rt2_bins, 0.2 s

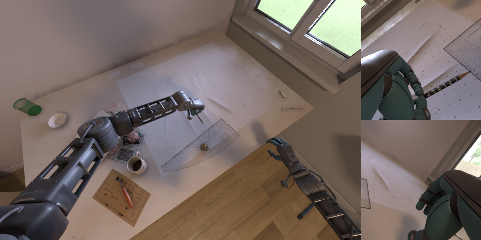R 499 -411 856, 49 18 -85, 80 29 53, 36, tips 15 21 124, 21 73 125, 4 72 125, -12 73 122. L 626 2 841, -1 1 -100, -69 72 1, 0, tips 18 -36 107, 20 -53 108, 6 -45 65, -10 -42 58. Base. Head 12 64. Camera 221 14 1557, 43 9 -90, 21 -98 0

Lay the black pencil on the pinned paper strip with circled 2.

0 128 128 128 128 128 128 158 128 128 128 128 128 128 128 128 128 128 128 128 128 128 128 128 128 128 254 128 128 128 128 128 128 128 128 128 128 128 128 130 129 127 128 128
